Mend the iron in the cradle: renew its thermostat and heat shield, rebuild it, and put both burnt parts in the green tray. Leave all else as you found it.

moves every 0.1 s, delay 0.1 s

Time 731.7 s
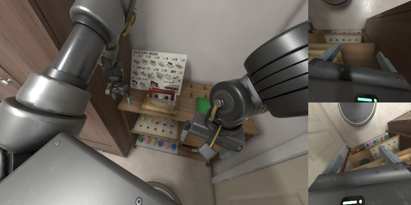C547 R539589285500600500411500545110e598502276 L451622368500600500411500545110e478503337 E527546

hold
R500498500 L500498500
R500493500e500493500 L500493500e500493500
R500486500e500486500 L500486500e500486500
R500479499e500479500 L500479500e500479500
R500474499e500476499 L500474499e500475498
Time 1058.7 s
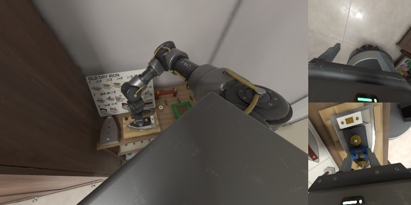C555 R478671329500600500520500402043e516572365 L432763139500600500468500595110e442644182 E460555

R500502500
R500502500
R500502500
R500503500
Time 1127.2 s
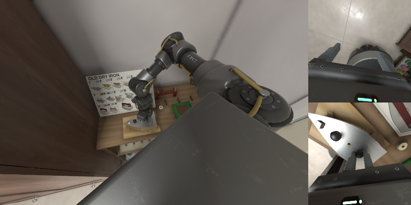C555 R487665331500600500561500579021e525566369 L431763139500600500468500595110e442644182 E460555

R500500501500564500500e503504500
R500500501500564500500
R500500501500564500500
R500500501500565500500
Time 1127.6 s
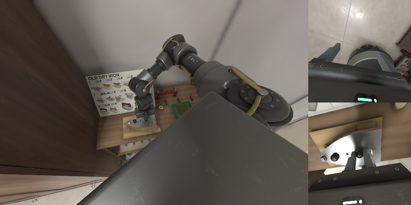C555 R487665331500600500600500504021e526568369 L432763139500600500468500595110e442644182 E460555

R500500501500565500500e503504500
R500500501500564500500
R500500501500564499500
R500500501500565499500
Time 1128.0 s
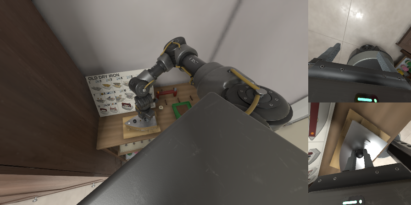C555 R487665331500600500567500426021e528570368 L432763139500600500468500595110e442644182 E460555

R500500501500565500500e503504500
R500500501500564500500
R500500501500564500500
R500500501500557500510
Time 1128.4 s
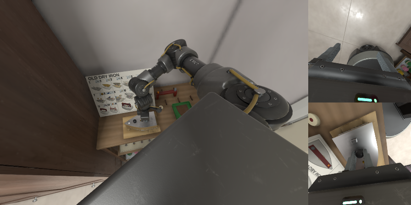C555 R487665331500600500486500401021e529572368 L431763139500600500468500595110e442644182 E460555

R500500501500517500500
R500500501500471500500e498495501
R500500499500442500500
R500500499500436500500
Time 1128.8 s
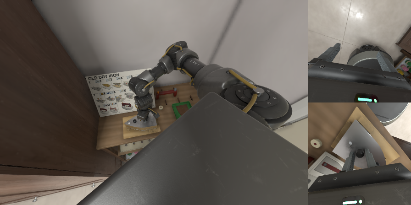C555 R487665331500600500480500402031e528572368 L431763139500600500468500595110e442644182 E460555

R500500499500436500500e497494501
R501500500500435500500
R500500500500436500500
R500500500500435500500e496494500
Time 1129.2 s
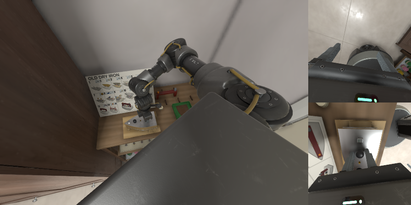C555 R487665331500600500562500422031e527570368 L431763139500600500468500595110e442644182 E460555

R500500500500435500500
R500500500500436500500
R501500500500436500500e496494500
R500500500500435500500
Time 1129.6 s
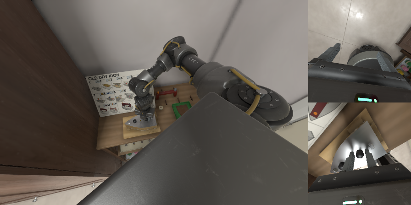C555 R487665331500600500600500497031e526568368 L431763139500600500468500595110e442644182 E460555

R500499500500436500500
R500500500500436500500e496494500
R500500500500435500500
R500500500499436500500
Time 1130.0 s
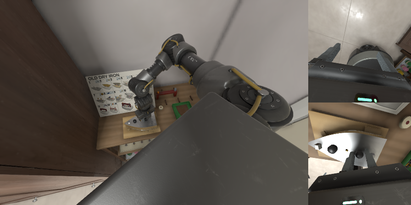C555 R487665331501600500566500575031e524565368 L431763139500600500468500595110e442644182 E460555

R500499500499436500500e496492500
R500500500500436501500
R500500500500436501500
R500500500500436500500e496492501
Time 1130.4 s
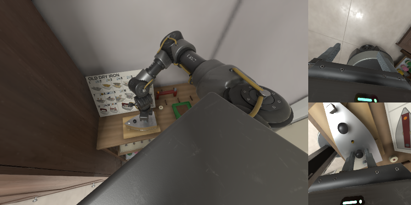C555 R487665331500600500484500599031e523563368 L432763139500600500468500595110e442644181 E460555

R500499500500435500500
R500500500500436500500
R500500500500435500500
R500500500500436500500e494492499
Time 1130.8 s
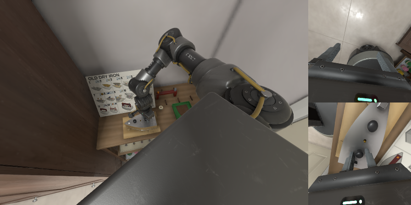C555 R487665331500600500414500551031e521560368 L432763139500600500468500595110e442644182 E460555

R500500500499436500500
R500500500499440500500
R500499500500459500500
hold
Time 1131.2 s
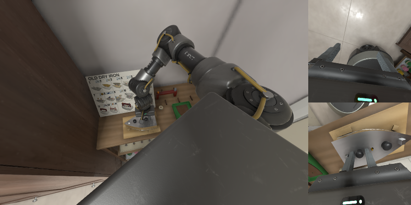C555 R487665331500600499404500471031e519558368 L432763139500600500468500595110e442644182 E460555

hold
hold
R500501500500524500485
R500501499500549500500
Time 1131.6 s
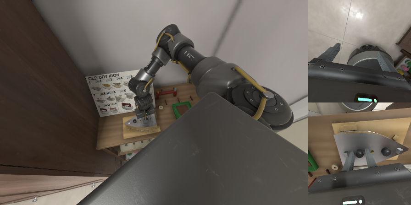C555 R487665331500600500406500466031e519558368 L431763139500600500468500595110e442644182 E460555

R500500500500564500500e503505500
R500500500500565500500
R500500500500564500500
R500500500500564500500
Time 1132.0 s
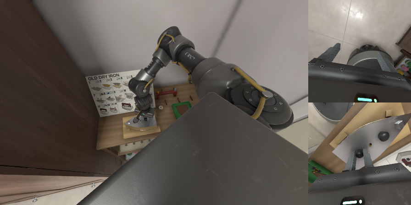C555 R487665331500600500411500546022e521561368 L431763139500600500468500595110e442644182 E460555

R500500500500565500500e503505500
R500500500500565500500
R499500500500564500500
R499500500500564500500
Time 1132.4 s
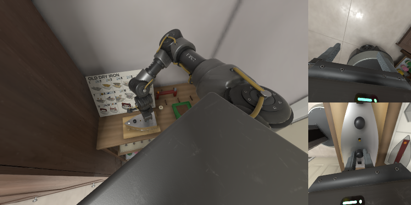C555 R488665331500600500479500598022e523563369 L431763139500600500468500595110e442644182 E460555

R499500500500565500500
R499500500500564500500e503505500
R499500500500564500500
R499500501500565500500
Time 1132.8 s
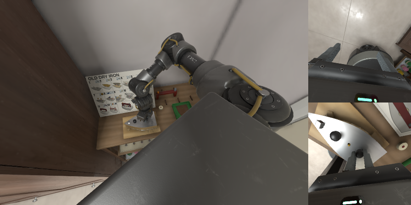C555 R487665331500600500561500579022e524566368 L431763139500600500468500595110e442644182 E460555

R500500501500565500500e504505500
R500500501500564500500
R500500501500565500500
R500500501500565500500
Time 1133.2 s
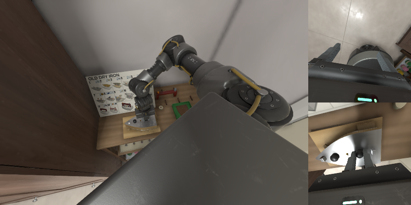C555 R487666331500600500600500504022e526569368 L432763139500600500468500595110e442644182 E460555

R500500501500564500500e503504500
R500500501500564500500
R500500501500564500500
R500500501500564500500
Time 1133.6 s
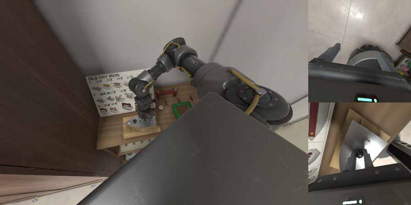C555 R487666331500600500567500426022e528571368 L432763139500600500468500595110e442644182 E460555

R501500501500565500500e502504499
R501500501500565500500
R501500500500565500500
R501500500500556500510
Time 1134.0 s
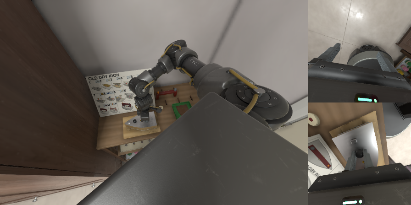C555 R487665331500600500486500401022e529573368 L432763139500600500468500595110e442644182 E460555

R501500500500516500500
R501500500500470500500e498495501
R500500500500443500500
R499500500500436500500
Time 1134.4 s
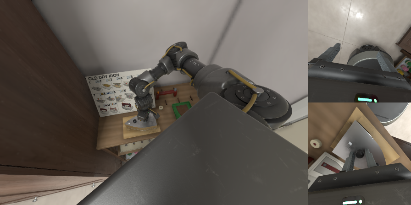C555 R487665331500600500480500402032e529572368 L431763139500600500468500595110e442644182 E460555

R500500500500435500500
R500500500500435500500e496493501
R500500499500436500500
R500500499500436500500
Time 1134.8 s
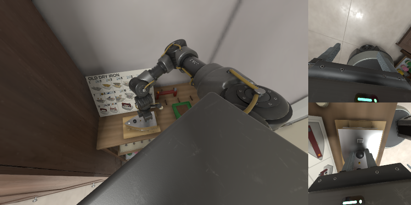C555 R487665331500600500562500422032e527570368 L431763139500600500468500595110e442644182 E460555

R500500500500435500500e496494500
R500500500500436500500
R500500500500436500500
R500499500500436500500e496493500
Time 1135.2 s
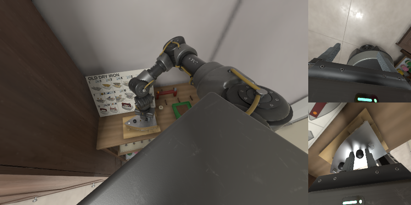C555 R487666331500600500600500498032e526568368 L431763139500600500468500595110e442644182 E460555

R500499500500436500500
R500500500500436500500
R500501500500435500500e496495500
R500500501500436500500
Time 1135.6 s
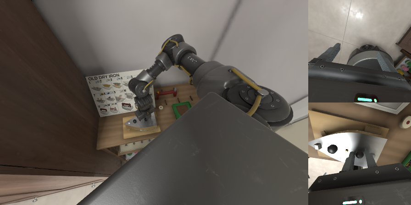C555 R487666331501600500566500575032e524566368 L431763139500600500468500595110e442644182 E460555

R500499500500435500500e496492501
R500499500499435500500
R500500499499436500500e497492501
R500500500500436500500
